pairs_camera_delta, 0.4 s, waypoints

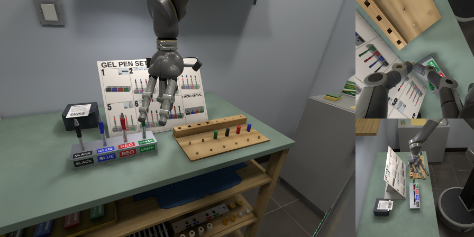R -33 -42 596, -2 88 48, -29 46 -84, 0, tips 0 -16 177, 30 125 157, 0 7 176, -30 125 157. Camera 389, 3 -89 -46

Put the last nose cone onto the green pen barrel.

position x=-69 y=-19 z=-38 rotation rx=+0.5 ry=-16.5 rz=-8.6 grip=-1 thumb thumb_x=+0 thumb_y=+11 thumb_z=-4 middle middle_x=+0 middle_y=-14 middle_z=-7 ring ring_x=+0 ring_y=+1 ring_z=+1
